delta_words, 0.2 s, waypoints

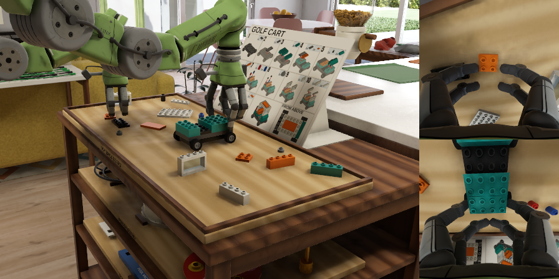R 47 338 1108, -1 100 0, -54 0 84, 62, tips 19 -41 146, 18 37 147, -18 8 140, -18 -7 140. L -264 379 1272, 0 100 -1, -27 1 96, 33, tips 18 24 130, 18 -24 131, -18 -24 130, -18 24 130. Base. Camera 404, 0 34 94, 100 -1 0

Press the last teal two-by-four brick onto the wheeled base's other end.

R left 1 up 1 near 1 tipaway 0 open 12t500491500i500508500m500520504r500480504 L left 2 down 3 near 1 tipaway 0 close 6t500498500i500505500m500505500r500495500 B500500500
